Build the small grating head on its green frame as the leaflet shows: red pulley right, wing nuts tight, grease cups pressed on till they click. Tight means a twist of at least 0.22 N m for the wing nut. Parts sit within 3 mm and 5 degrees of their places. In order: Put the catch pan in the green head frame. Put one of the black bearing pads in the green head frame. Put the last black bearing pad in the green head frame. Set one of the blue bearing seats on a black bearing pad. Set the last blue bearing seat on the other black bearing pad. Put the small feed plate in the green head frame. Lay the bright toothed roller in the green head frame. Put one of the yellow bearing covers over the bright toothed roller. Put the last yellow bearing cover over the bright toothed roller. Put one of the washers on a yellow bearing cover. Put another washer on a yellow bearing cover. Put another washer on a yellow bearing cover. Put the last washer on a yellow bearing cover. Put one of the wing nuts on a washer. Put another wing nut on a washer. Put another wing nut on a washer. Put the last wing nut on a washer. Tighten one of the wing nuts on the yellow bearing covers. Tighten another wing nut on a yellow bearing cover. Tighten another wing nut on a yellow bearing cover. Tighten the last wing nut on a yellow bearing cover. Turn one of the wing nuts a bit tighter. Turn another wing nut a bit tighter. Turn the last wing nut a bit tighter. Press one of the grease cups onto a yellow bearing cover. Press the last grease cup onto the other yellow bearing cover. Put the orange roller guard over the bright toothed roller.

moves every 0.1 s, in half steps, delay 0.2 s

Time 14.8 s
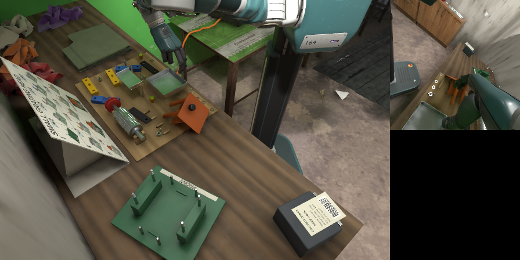C550 R479648452500600500564500423073t515502624i524588625m506592625r490540566l479539560e489563404

R502520504t500512500i500488500m500488500
R502524504t500510500i500488500m500488500
R502530502502502500500t500509500i500495500m500488500
R502532502t500508500i500495500m500495500
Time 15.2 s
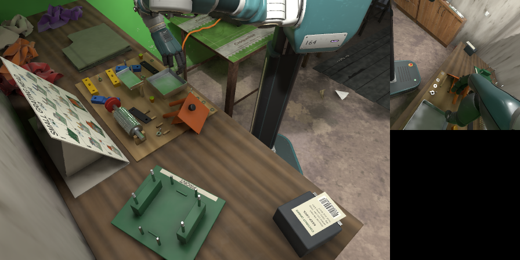C550 R479653453500600500564500423042t515517624i524573625m506576625r490540566l479539560e487565406

R500532502t500503500m500496500
R502532502t500503500
R502534502t500503499i500498499m500496499l500500499
R502530502500500500500t501511498i499494499m500493498r500501498l500500497
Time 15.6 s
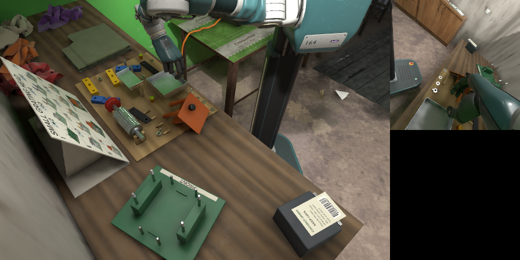C550 R478660453500600500564500423027t515525624i524567625m506568625r490540566l479539560e485567408

R502526502t500502500i500499500m500499500r500501500l500500499
R502522502t500507498i500497499m500498499r500501498l500500499
R502520500t499495501i500504501m501504501r500500501l500500501
R502518502
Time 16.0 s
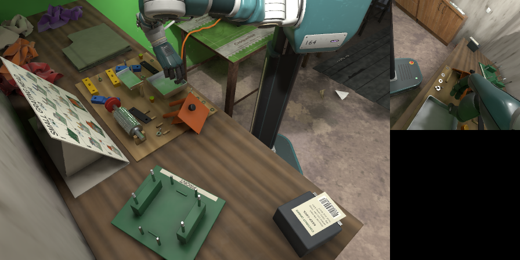C550 R478666453501600500564500423017t516531624i523563625m506563624r490540565l479539558e482569410

R502518502i500503501
R502518500
R502518500
R502514502
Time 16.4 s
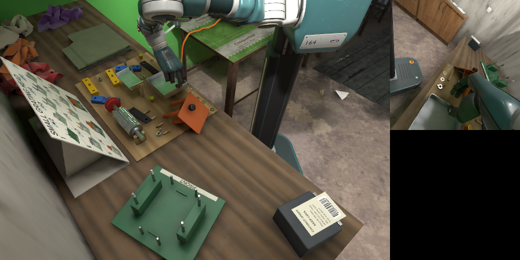C550 R478671453500600500564500423024t515528624i523566626m507566625r490540566l478539559e481571412

hold
hold
R502500500
R502512500
R500524498
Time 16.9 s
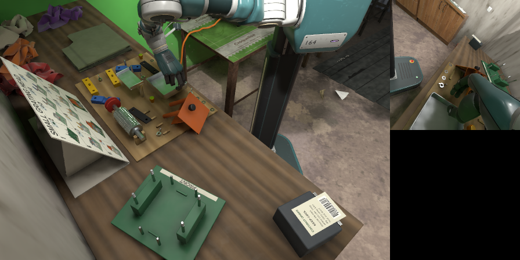C550 R478673453500600500563500423024t515527624i523566625m507566625r490540566l478539559e480572413

R498528500
R500524500
R502520500
R502516500500498500500
